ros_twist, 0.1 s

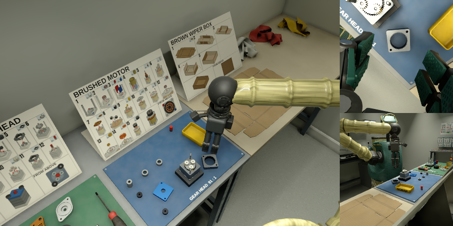R 545 -209 159, 1 1 -100, 77 -64 0, 69. Camera 113 147 890, 61 -28 -74, -40 -92 1

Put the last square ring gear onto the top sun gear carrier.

twist: {linear: {x: -0.001, y: -0.039, z: -0.099}, angular: {x: -0.01, y: 0.00, z: 0.92}}
gripper: {position: 0.069}
